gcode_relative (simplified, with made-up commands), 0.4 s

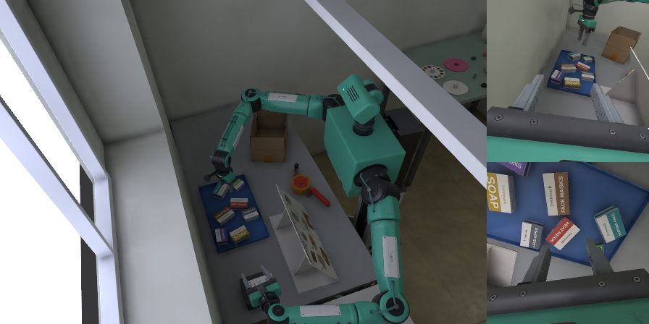R 633 -144 196, 0 -1 -100, 59 -81 1, 52. L 599 386 331, 21 -94 -26, -98 -21 -1, 70. Base. Camera 641 981 1635, -6 -66 -75, -98 19 -8

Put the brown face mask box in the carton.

T1 G91 G1 X37.7 Y45.8 Z-103.1 A0.3 B0.1 C-6.2 S77.8
T2 G91 G1 X0.7 Y0.5 Z-0.5
